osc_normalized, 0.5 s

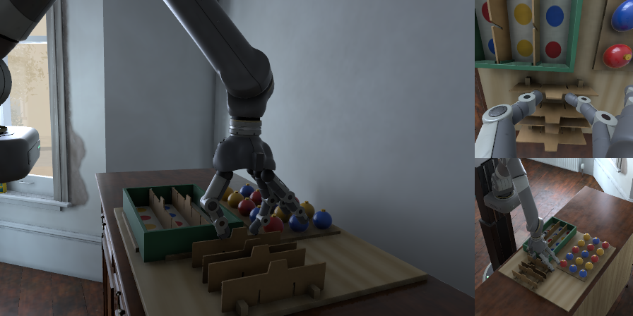R 533 -243 1035, 0 0 -100, 100 1 0, 43, tips 0 -34 176, 30 124 157, 0 32 178, -30 125 157. Base. Camera 261 -821 1277, 40 90 -17, 91 -40 5

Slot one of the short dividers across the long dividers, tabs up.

[0.000, 0.000, 0.000, 0.000, 0.000, 0.000, 0.57, 0.000, 0.033, 0.000, 0.000, 0.000, 0.000, 0.000, -0.024, 0.000, 0.000, 0.000, 0.000, 0.000, 0.000, 0.000]
